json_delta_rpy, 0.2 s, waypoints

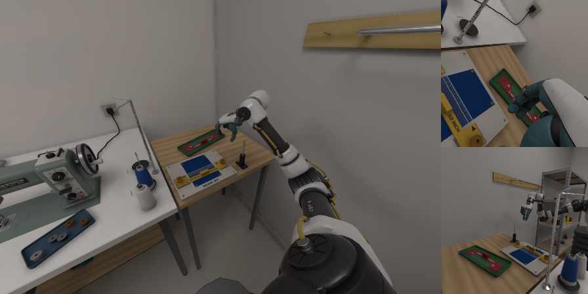R 503 -431 217, 16 -8 -98, 93 35 12, 45, tips 15 17 124, 23 77 125, 6 77 125, -10 40 66, -22 39 60. Base. Head -38 35. Camera 61 -60 566, 65 -50 -58, -61 -79 0

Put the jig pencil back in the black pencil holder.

{"done": true}
